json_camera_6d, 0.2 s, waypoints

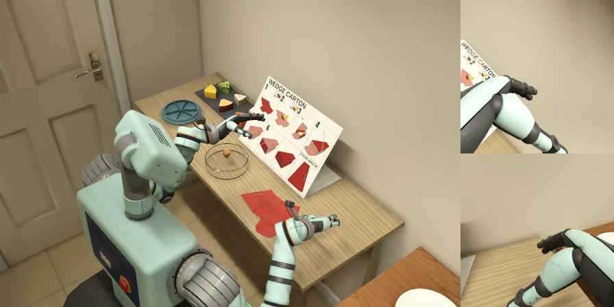R 283 204 1448, 13 -7 99, 99 2 -13, 81, tips 13 -10 103, 18 89 104, 3 90 105. L 74 -80 1342, 91 17 -38, -40 60 -70, 81, tips 13 10 103, 18 -89 104, 3 -89 105. Base. Camera 1249, -2 -75 -66
{"right": {"position": [0.283, 0.204, 1.448], "rotation": [0.009, -0.998, -0.067, 0.992, 0.017, -0.125], "gripper": 0.081, "thumb": [0.013, -0.010, 0.103], "index": [0.018, 0.089, 0.104], "middle": [0.003, 0.090, 0.105]}, "left": {"position": [0.074, -0.080, 1.342], "rotation": [-0.107, -0.786, -0.609, -0.396, 0.595, -0.699], "gripper": 0.081, "thumb": [0.013, 0.010, 0.103], "index": [0.018, -0.089, 0.104], "middle": [0.003, -0.089, 0.105]}, "base": [0.000, 0.000, 0.000]}

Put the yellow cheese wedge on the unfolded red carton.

{"right": {"position": [0.261, 0.214, 1.467], "rotation": [0.088, -0.996, -0.009, 0.996, 0.088, -0.028], "gripper": 0.081, "thumb": [0.013, -0.010, 0.103], "index": [0.018, 0.089, 0.104], "middle": [0.003, 0.090, 0.105]}, "left": {"position": [0.074, -0.080, 1.342], "rotation": [-0.106, -0.786, -0.609, -0.396, 0.596, -0.699], "gripper": 0.081, "thumb": [0.013, 0.010, 0.103], "index": [0.018, -0.089, 0.104], "middle": [0.003, -0.089, 0.105]}, "base": [0.000, 0.000, 0.000]}
